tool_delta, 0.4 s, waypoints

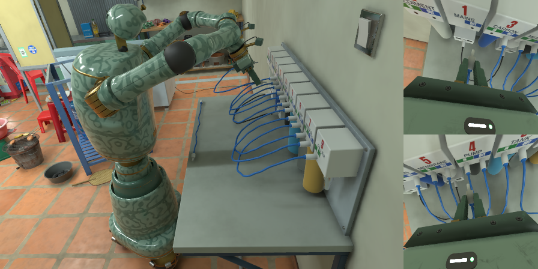R 179 389 982, 50 87 -3, -6 0 -100, 14. L 195 389 1240, 49 87 -3, -6 1 -100, 14. Base. Camera 664, -6 53 85, 99 11 0

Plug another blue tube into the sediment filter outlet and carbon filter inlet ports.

R500498500500500500486 L500498500500500500486 B508596502
